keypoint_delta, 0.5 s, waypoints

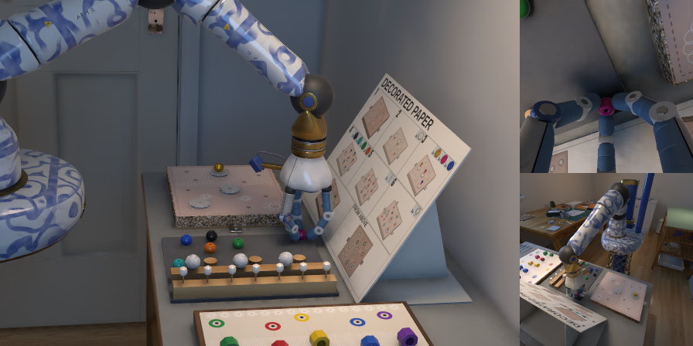R 109 668 1403, 0 100 0, 71 0 71, 15, tips 0 -16 146, 14 8 146, -13 8 147. Base. Camera 1474, 2 37 93, 100 -5 0

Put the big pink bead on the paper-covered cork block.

R465451542510501510490501489t500506498i493496496m508496496 B500500500
